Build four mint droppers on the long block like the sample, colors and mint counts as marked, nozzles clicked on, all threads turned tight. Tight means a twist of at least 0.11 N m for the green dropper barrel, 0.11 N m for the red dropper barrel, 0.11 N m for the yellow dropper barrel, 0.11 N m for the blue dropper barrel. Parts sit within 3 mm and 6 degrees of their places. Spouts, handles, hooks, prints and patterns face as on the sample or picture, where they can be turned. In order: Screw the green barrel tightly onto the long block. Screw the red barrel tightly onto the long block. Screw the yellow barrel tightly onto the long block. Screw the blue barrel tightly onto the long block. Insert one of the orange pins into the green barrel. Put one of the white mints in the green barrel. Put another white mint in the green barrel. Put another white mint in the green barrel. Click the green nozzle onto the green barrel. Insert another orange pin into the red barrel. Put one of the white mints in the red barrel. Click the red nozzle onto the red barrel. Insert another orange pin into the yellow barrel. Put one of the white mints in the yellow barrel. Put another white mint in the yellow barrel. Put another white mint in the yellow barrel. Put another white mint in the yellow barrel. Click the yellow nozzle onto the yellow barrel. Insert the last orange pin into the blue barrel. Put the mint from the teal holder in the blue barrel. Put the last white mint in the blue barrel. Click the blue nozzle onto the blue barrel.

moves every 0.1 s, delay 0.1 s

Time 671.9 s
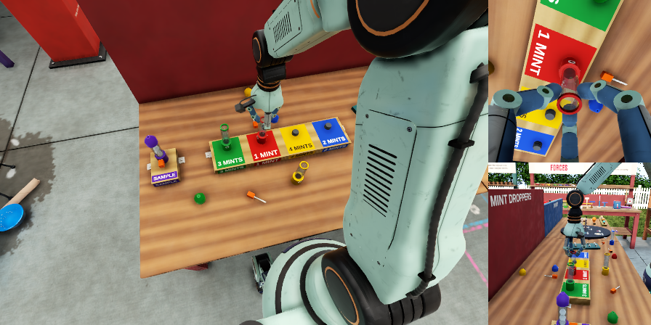C562 R515637360500600500503500600020t500482645i516509646m485509645e535517298 E486562

R500499500500557500500t500522488i473484481m525486483
R500499500500555500500
R500499500500551499500
R500499501501546499500
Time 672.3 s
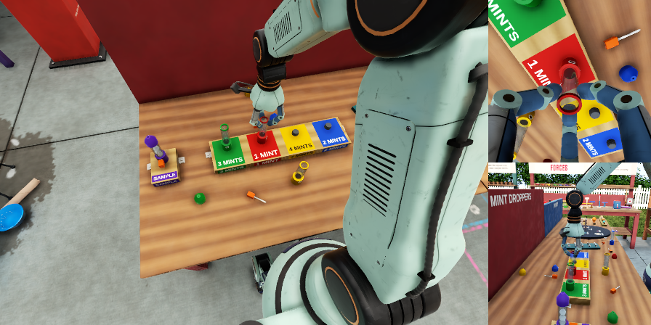C562 R515637360500600499576501565019t500482645i515509646m485509645e535518298 E486562

R500499501501537500500
R500499500500528500500
R500499501500524500500
R500499501501522500500t500519490i476485484m522486486
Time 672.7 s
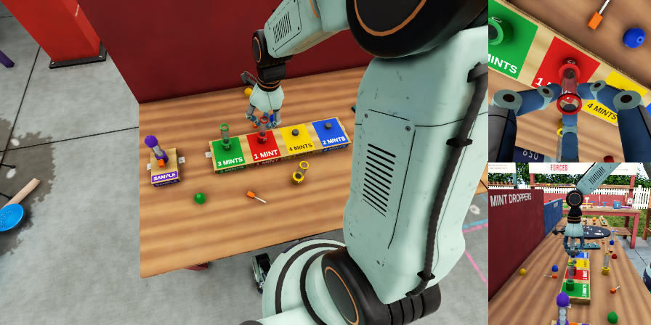C562 R515637360500600499598500518019t500482645i515508646m485509645e535518298 E486562

R500499501501522500500t500520489i475484482m523485484
R500499501500523500500t500522488i473484481m524484483
R500499501500523500500
R500499501500523500500
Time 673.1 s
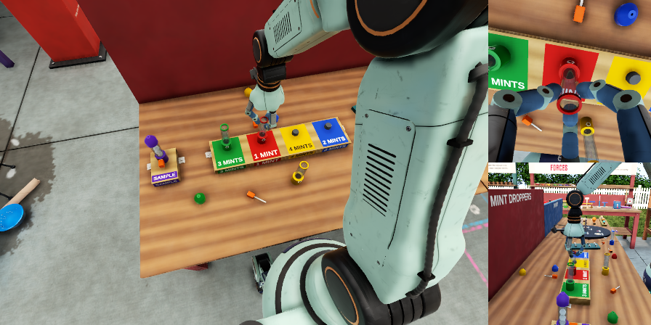C562 R515637360500600499599500484019t500482645i516507646m486510645e535518298 E486562

R500499501500523500500
R500500500500498500500i470488480m520481484
Ri469490480m519479484
hold
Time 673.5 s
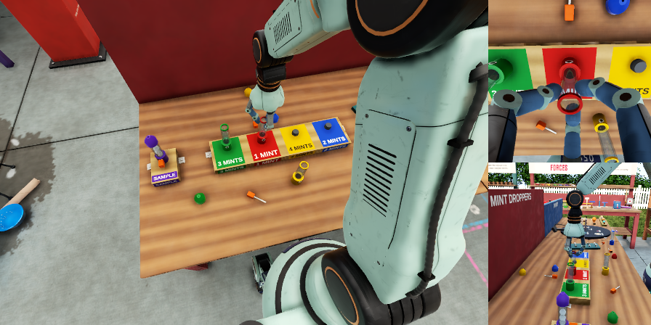C562 R515637360500600500596500473019t500482645i518506646m488511645e535518298 E486562

Rm519479484
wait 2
R500500500500503500500t501522488i469490480m519478483
R500500500500505500500
R500500500500505500500
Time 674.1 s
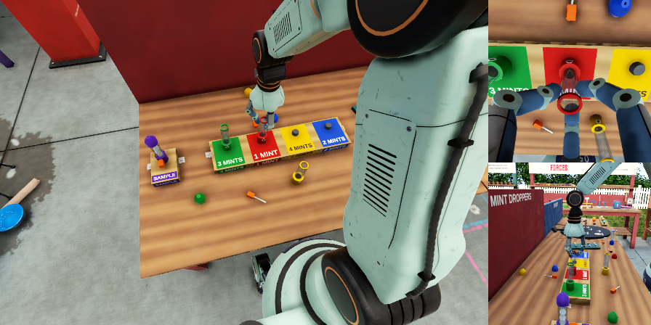C562 R515637360500600500596500472019t500482645i517506646m487511645e535518298 E486562

hold
Rt501522487i468491480m518476483
hold
Rt501519490i472492484m516479486
Rt500508497i488497495m508492496
R500499500t500499500i501500500m499500500
Rt500497500i502501500m498501500
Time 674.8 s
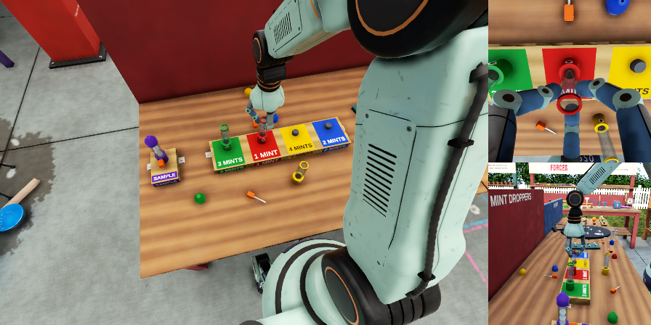C562 R515637360500600500595500469020t500481646i518506646m487511645e535518298 E486562

R500499500t500496500i503502500m496502500
R500492500t500492500i506506500m491503500
R500482500500499500500i506507500m491502500
R501476499500490500500i503506501m493501501
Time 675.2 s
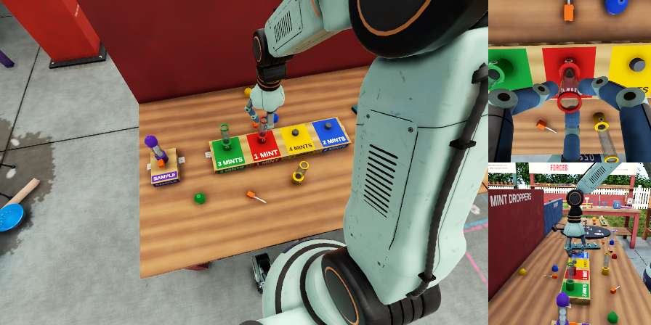C562 R515635360500600500595500468030t500476646i522508646m482514646e536517297 E486562

R503474496500477500500i501503500
R509477489500465500500t500500501
R515483481500457500500
R519491476499454500500
